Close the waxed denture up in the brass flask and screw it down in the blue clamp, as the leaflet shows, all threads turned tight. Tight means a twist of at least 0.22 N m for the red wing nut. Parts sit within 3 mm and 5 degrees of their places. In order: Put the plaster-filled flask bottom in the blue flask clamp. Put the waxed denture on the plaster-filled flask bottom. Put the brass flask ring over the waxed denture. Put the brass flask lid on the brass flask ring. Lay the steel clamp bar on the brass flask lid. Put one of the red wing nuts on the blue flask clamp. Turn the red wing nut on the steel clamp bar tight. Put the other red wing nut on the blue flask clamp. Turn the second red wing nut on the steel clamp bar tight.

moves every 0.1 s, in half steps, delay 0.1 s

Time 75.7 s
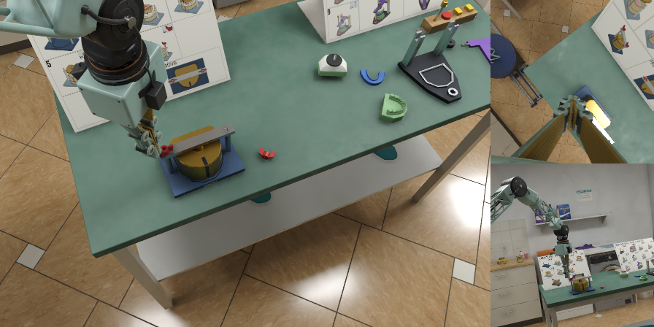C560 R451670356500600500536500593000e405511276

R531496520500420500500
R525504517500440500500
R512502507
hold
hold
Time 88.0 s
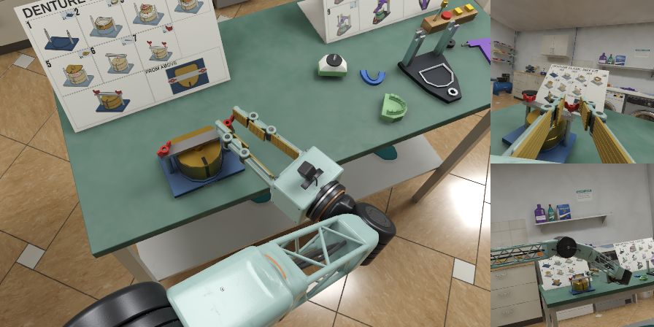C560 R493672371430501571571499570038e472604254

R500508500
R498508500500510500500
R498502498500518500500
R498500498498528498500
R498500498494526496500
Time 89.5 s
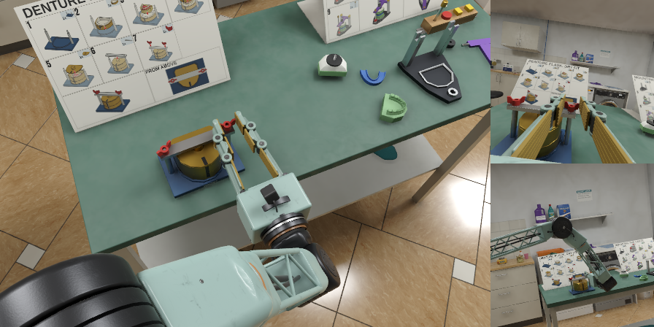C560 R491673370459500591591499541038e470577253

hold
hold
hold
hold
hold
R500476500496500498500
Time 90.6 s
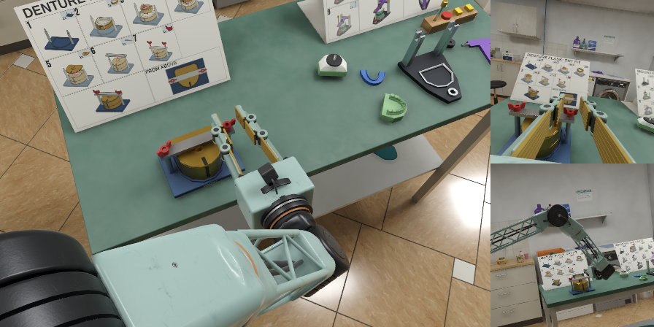C560 R491668370460521589591499541033e466560252

R502504494441500473500
R502504496441500473500
R502504496441500475500
R502504496443500475500
R502502498445500475500
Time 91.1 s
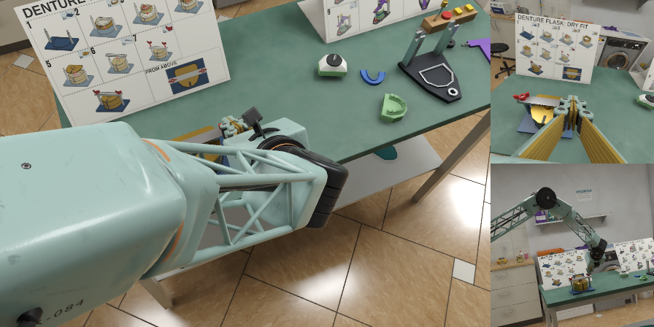C560 R492669368468565569591500542000e453536254

R500502498449500476500
R502504498451502476500
R502506498453502476500
R500504498453500478500
R500504496449500476500
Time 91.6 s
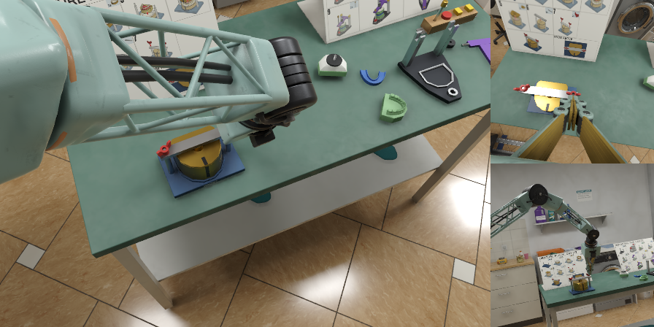C560 R492670367483591537591500541000e439528263

R502506496449502476500
R500506498453502478500
R498504496461502482500
R474502493475500487500
R450502496
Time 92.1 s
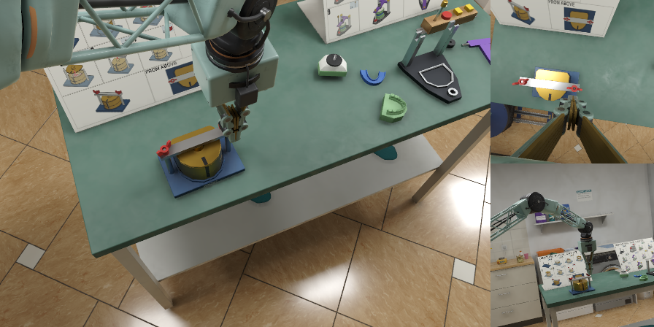C560 R492670366497600505591501541000e429536278

R449500519
R464500544
R473506559
R475510563
R503514554
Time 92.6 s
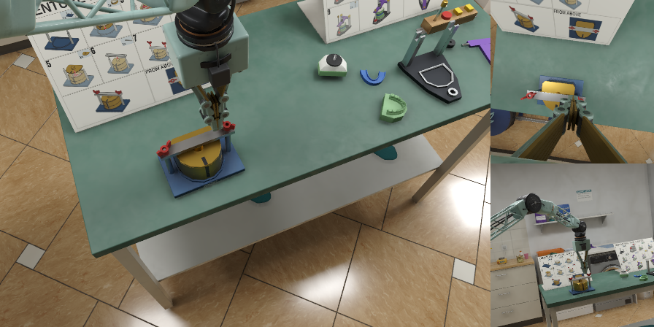C560 R482669374500600500591500541000e422537283

R536506538
R559502527
R563504517
R552502489
R538502458
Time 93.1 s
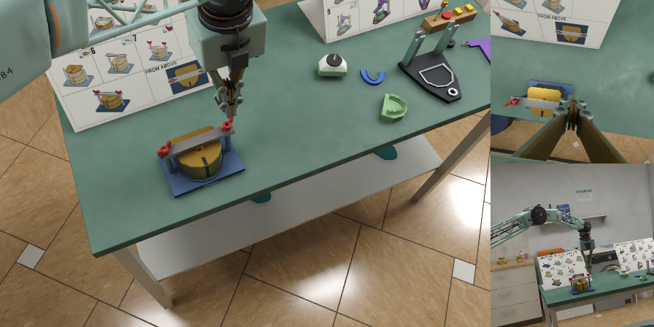C560 R491670383500600499591501541000e426555289

R531500438
R525500437
R495500448
R462498462
R439498471
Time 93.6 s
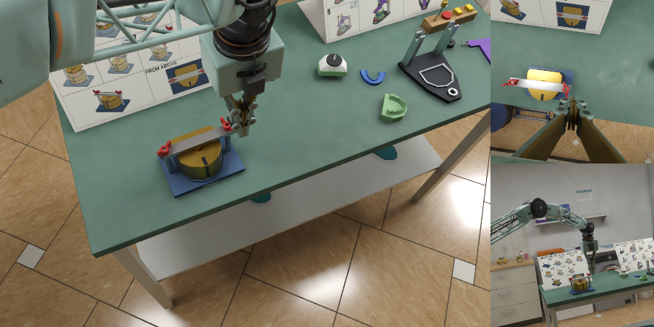C560 R496671369500600501591500541000e430545282

R435498483
R451498512
R466500544
R471502561
R477502563
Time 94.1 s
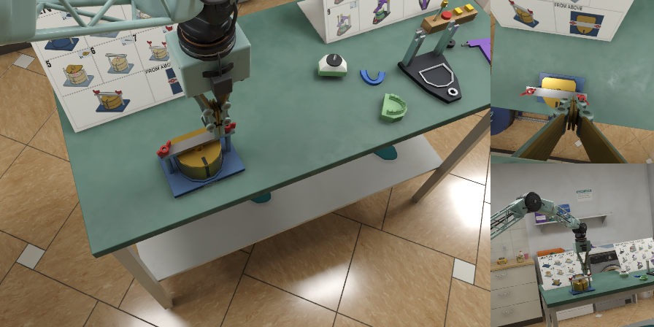C560 R483671371500600500591499541000e422535282

R507500552
R538504540
R560504529
R563504517
R551504487
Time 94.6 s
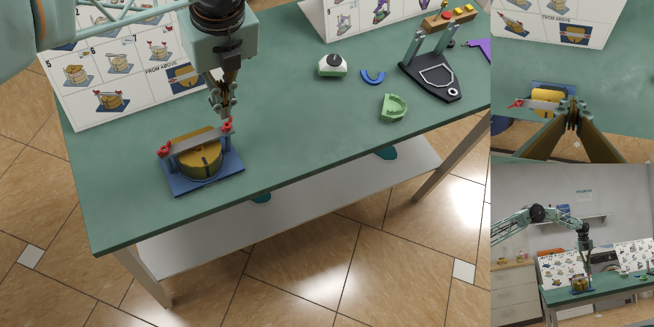C560 R489671382500600499591501541000e424552289

R536502462
R518498463
R507498482
hold
hold
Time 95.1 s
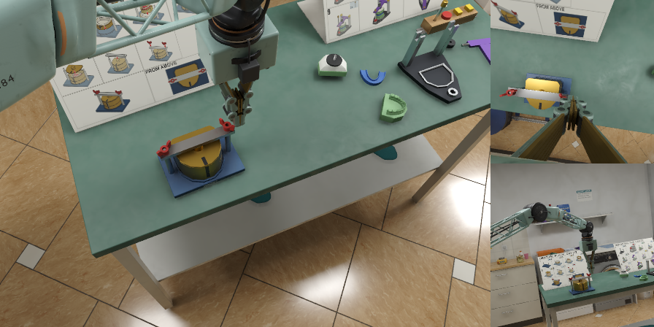C560 R495671377500600500591500541000e429551285

R515500475
R522500455
R501500448
R464500462500500500500
R439500473
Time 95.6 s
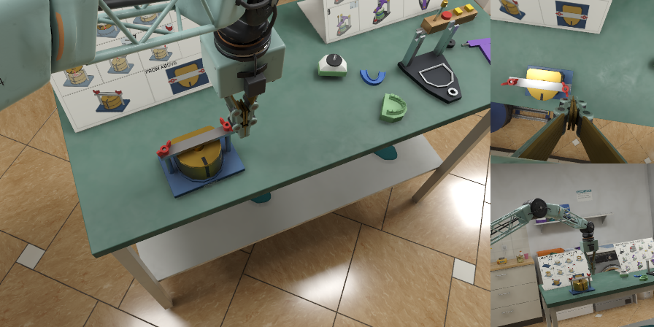C560 R497671370500600500591500541000e430545282

R435498483
R449498513
R464498544
R471502561
R477502563
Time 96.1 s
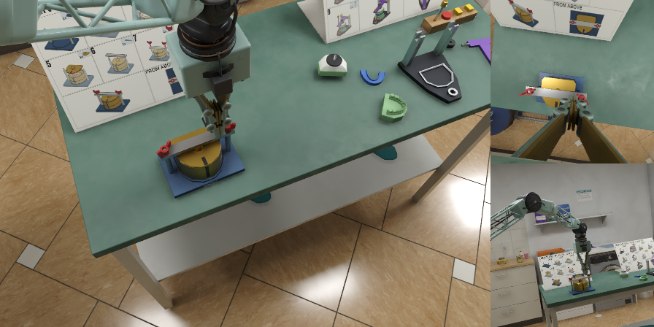C560 R483671371501600500591499541000e422535282

R507502552
R538504540
R561504529
R565504519
R552504489
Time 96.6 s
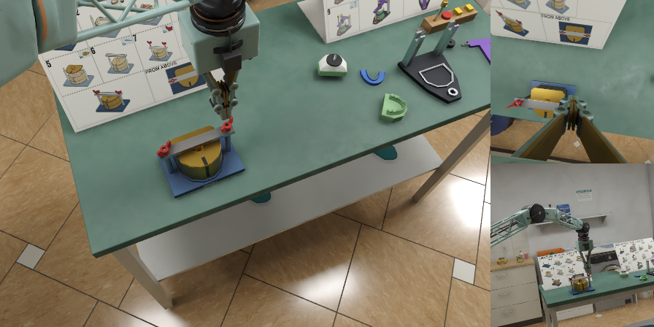C560 R489671382500600499591501541000e424552289

R538502458
R531498438
R525498439
R495500448
R462498462
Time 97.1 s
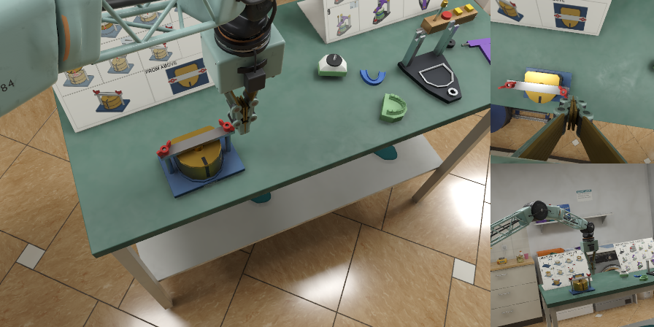C560 R498672371500600500591500541000e430549283

R439498473
R435498485
R451498512
R466498542
R473502561
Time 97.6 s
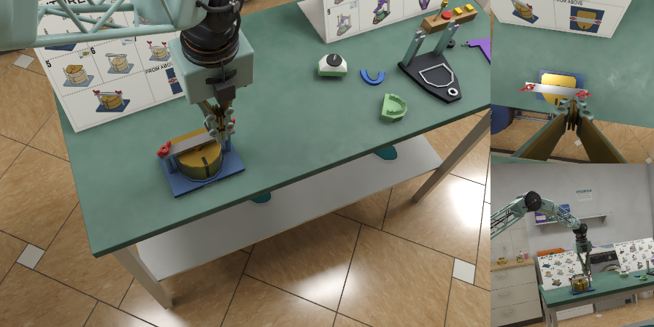C560 R485671368501600501591499541000e423534280

R477502563
R505502554
R538504540
R562504531
R565504519
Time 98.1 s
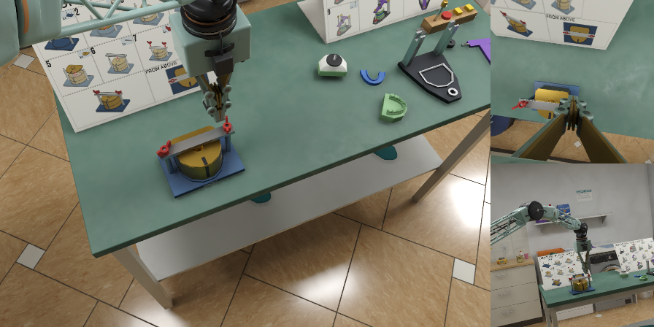C560 R484671380500600499591500541000e422548288

R552502489
R536500460
R524494451
R514488461502496498500
R499482480500470498500
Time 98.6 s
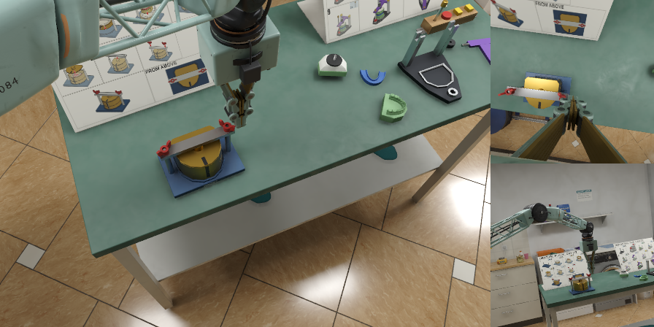C560 R496671376500600500591500541000e429552286

R486478493498440498524
R470484501498420500500
R464494504498416500500
R472500501498442500500
hold
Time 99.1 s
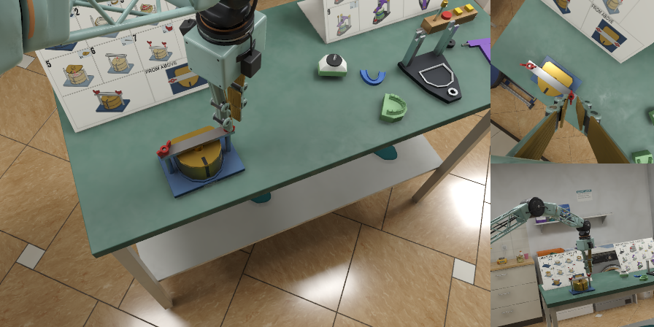C560 R490668374501600500554499584024e426543284

hold
hold
hold
R498500500500500500500
hold
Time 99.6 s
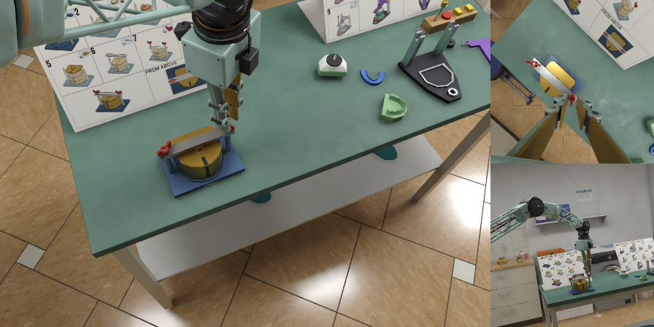C560 R489668374501600500551500586024e425542284

hold
hold
R500506502500500502500
R498512502500502502500
R498518500
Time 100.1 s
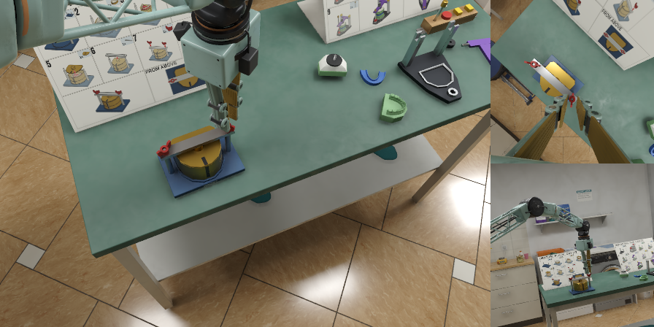C560 R489668375500600500551500586024e425543284

R498514500500502500485
R500508500500504500500
R500504500500512500500
R500500500500534500500
R500498500500560500500
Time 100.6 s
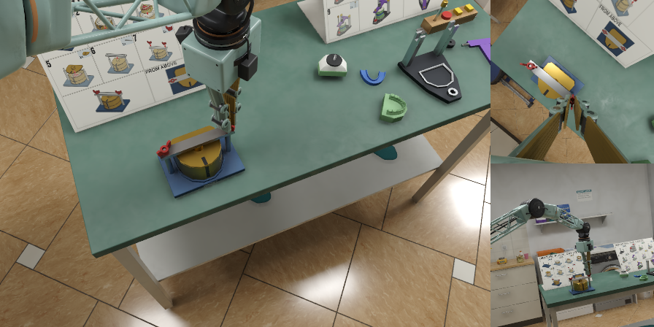C560 R489671375500600500557500582008e425544285

R500500500500576500500
R500500500500582500500
R500500500500582500500
R500500500500584500500
R500500500500584500500
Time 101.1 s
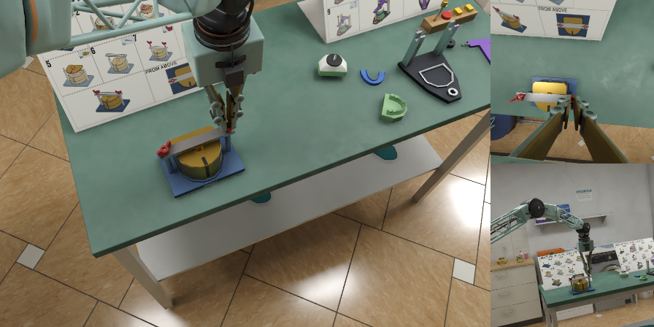C560 R489671375500600500596500528008e425544285

R500500500500584500500
R498500500500584500500
R498500500500584500500
R498500500500584500500
R500500500500584500500
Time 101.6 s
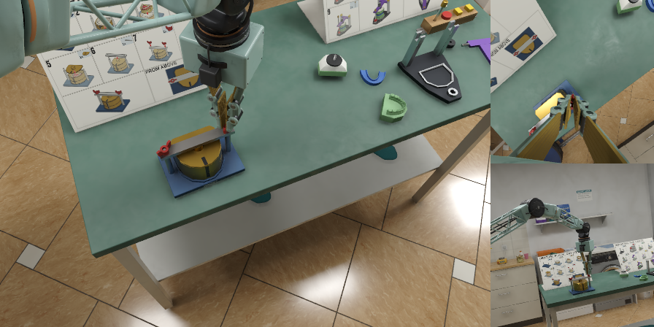C560 R489671375500600500589500454008e425544284

R500500500500584500500
R498500500500582500500
R498500500500574500500
R498500500500564500500
R498500500500554502500
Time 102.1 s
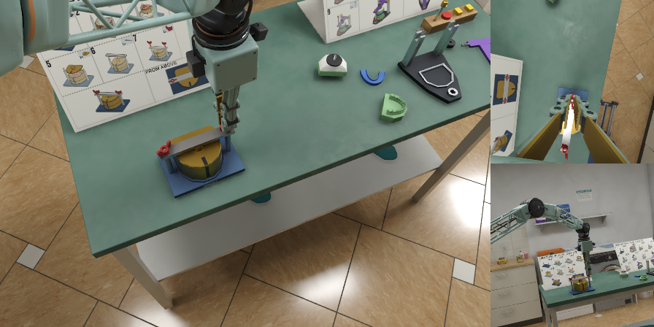C560 R489671375501600500537500407009e425544285

R498500500500548502500
R498500500502542500500
R498500500500536500500
R498500500500522500497
R498500500500510502506
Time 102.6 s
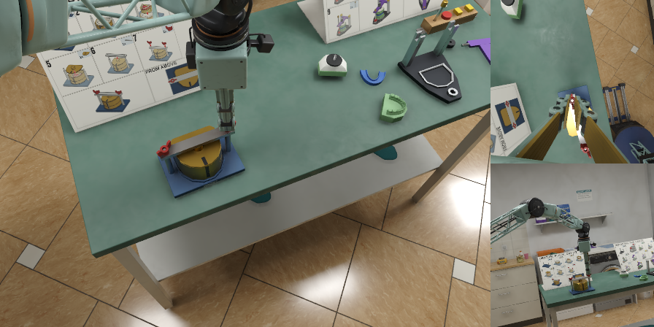C560 R489671375501600500501500400011e425544284

hold
hold
hold
hold
R498500502500502500500
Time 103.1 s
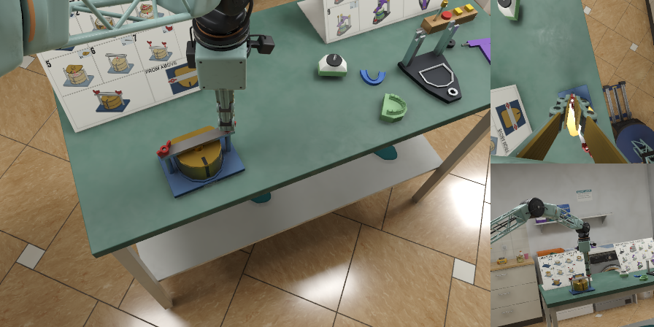C560 R489671374500600500500500400010e425544284

hold
hold
R498500500500526500500
R496500500500548502500
R496500502500556502500
R496500502500552502500
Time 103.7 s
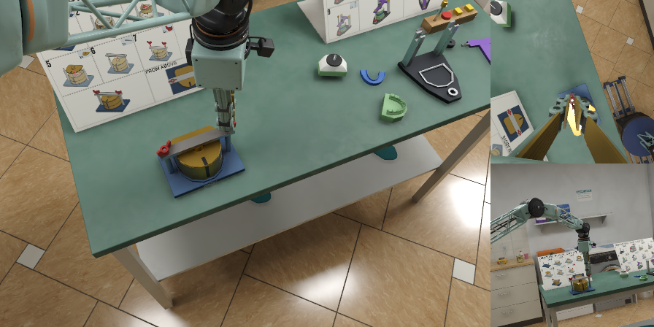C560 R489671374501600500485500401011e425544284

R496500502500548500500
R496500500500540500500
R496500500502526500500
hold
R496500500500508502500
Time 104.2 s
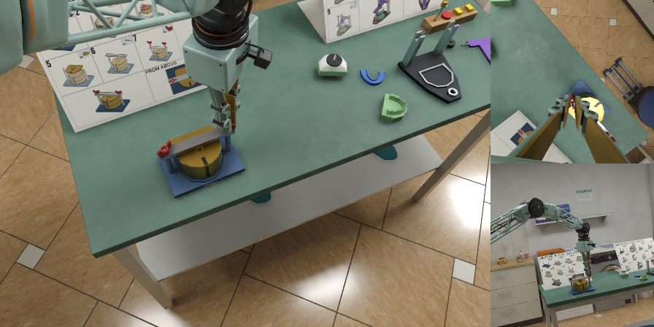C560 R489671374501600500455500411013e425543284

hold
hold
R496500502500506502512
hold
hold
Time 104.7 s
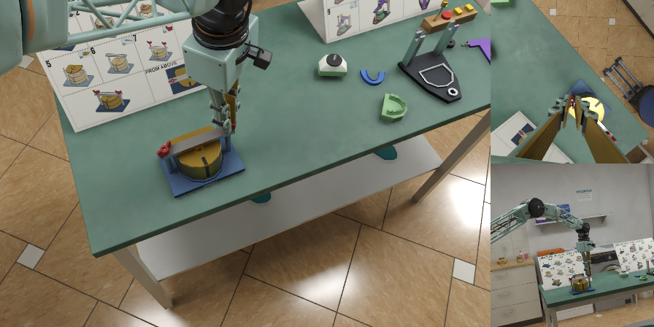C560 R489671375501600500454500411013e425544285

hold
hold
R502500498
hold
hold
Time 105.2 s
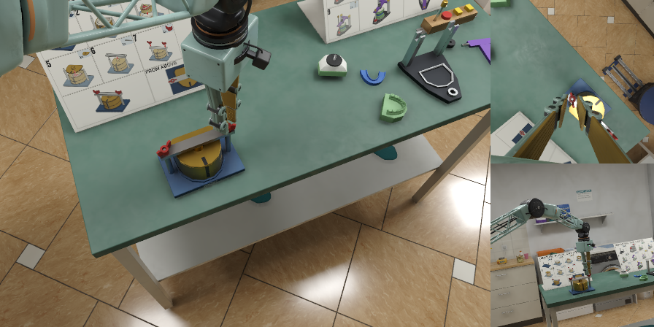C560 R488671375500600500452500412026e425544285

hold
R500478500
R500454498500500500534
R494426492
R487416485
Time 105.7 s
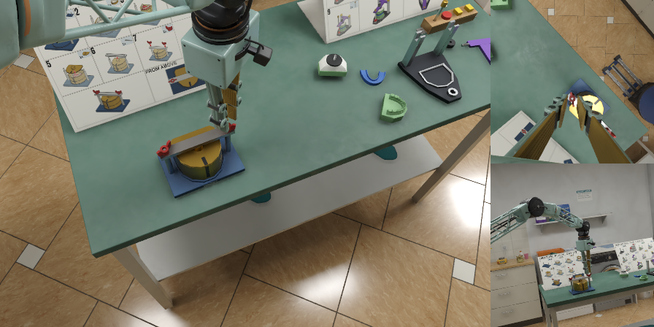C560 R489667375500600500452500412026e425542284

R479410471
R472412459
R470424455
R472436461
R479454471
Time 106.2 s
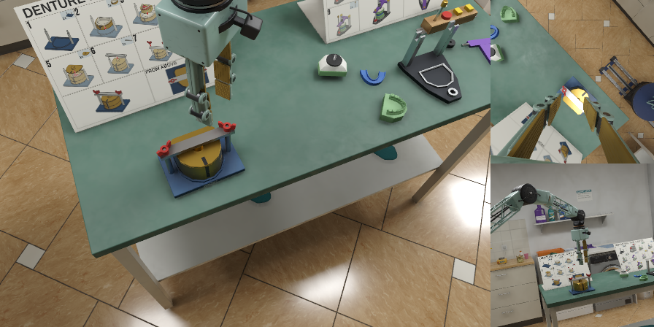C560 R483646367501600501452501412060e419521275

R487468481
R494486490
hold
hold
hold
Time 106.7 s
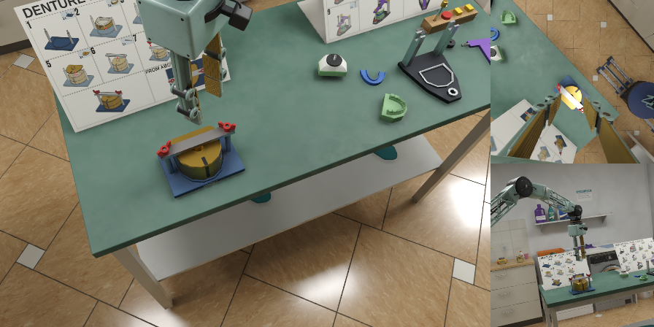C560 R480638362500600500452500412060e416513271

hold
hold
hold
hold
hold
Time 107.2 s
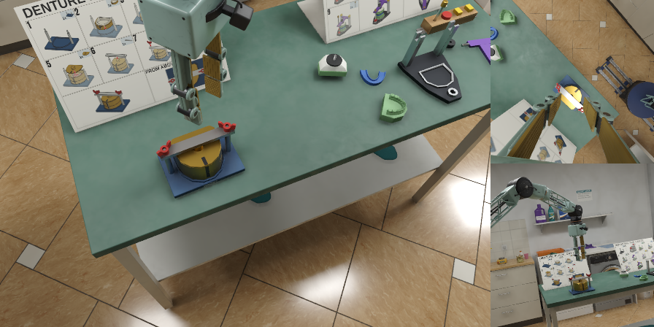C560 R480638362500600500452500412060e416514272

hold
hold
hold
hold
hold
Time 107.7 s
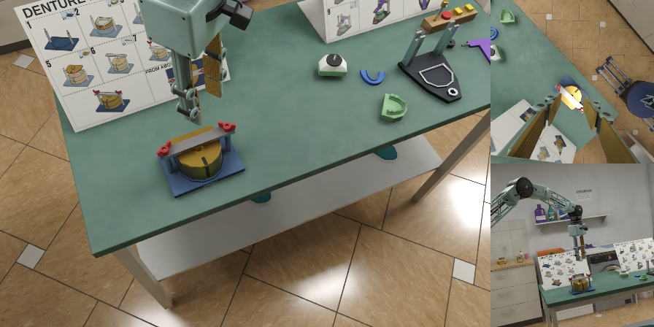C560 R480638362500600500452500412060e416514272

done
